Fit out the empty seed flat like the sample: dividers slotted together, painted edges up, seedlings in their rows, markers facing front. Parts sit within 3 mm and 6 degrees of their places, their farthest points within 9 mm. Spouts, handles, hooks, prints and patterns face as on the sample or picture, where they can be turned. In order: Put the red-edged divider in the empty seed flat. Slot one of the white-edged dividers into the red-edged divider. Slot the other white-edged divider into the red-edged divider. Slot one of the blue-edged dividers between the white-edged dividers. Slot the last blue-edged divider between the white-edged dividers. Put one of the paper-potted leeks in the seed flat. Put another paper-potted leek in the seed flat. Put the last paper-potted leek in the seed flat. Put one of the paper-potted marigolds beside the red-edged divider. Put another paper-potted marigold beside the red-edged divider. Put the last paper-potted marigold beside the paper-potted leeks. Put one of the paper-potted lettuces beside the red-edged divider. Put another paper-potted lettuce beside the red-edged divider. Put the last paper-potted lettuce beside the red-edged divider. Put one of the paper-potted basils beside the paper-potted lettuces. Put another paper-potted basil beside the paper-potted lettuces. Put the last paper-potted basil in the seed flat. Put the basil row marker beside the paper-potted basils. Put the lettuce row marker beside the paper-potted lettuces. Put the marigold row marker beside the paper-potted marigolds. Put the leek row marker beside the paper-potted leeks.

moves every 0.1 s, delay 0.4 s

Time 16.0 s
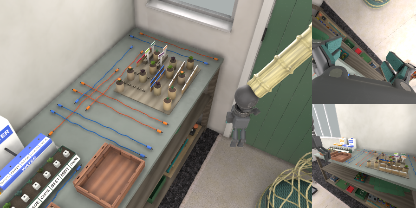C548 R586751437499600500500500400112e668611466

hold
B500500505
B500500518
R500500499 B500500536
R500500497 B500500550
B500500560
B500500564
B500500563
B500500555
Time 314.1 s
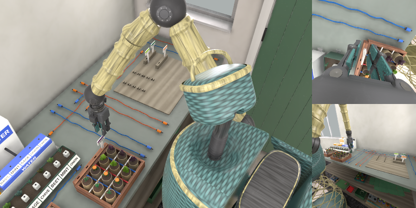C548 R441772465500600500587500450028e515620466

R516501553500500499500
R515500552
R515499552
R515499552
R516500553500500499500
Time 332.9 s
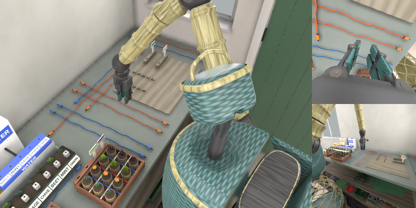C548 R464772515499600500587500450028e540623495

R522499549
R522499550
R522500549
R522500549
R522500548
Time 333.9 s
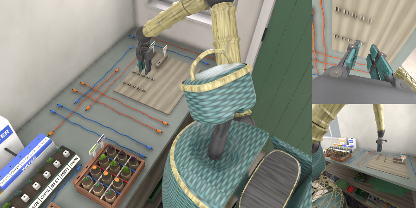C548 R488772570499600500587500450028e566639519

R522499549
R522499548501500500500
R521499548
R521500546
R519500542
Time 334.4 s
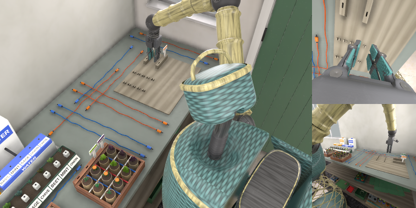C548 R501772598500600500587500451028e573650529

R515499535
R512499527
R507499517
R504499509
R502499503
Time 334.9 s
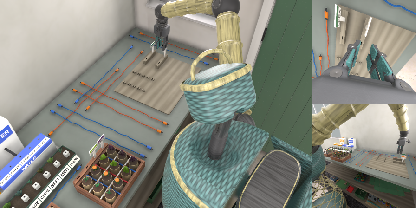C548 R512772624500600500587500451028e575663537

hold
hold
hold
hold
hold
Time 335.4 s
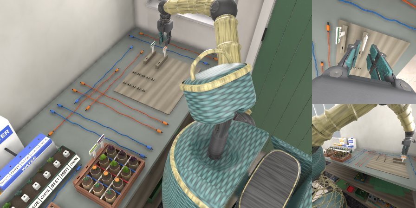C548 R515772631500600500587500451028e575666538

R499498498
hold
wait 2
R500500500
hold
R500499500
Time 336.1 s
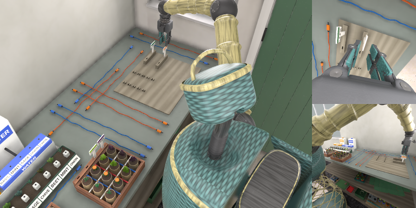C548 R515772630500600500587500451028e575666538

hold
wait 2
R500503499
R500507499
R500514500
R500520500
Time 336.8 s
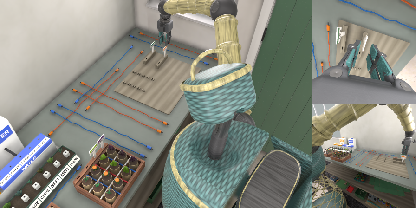C548 R515772631500600500587500451028e575666538

R500524499499500500500
R500523499
R500516499
R499508499501500500500
R499502499
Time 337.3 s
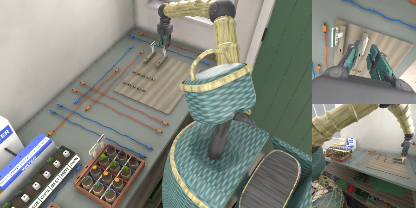C548 R515781631500600500587500451028e573671540

hold
R500500499
hold
hold
hold
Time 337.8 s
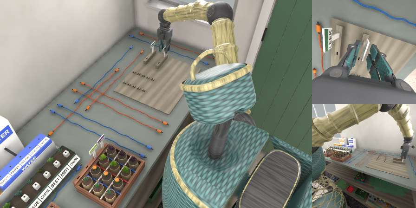C548 R515786631500600500587500451028e572673541

R500499499500500500472
hold
hold
hold
hold
hold
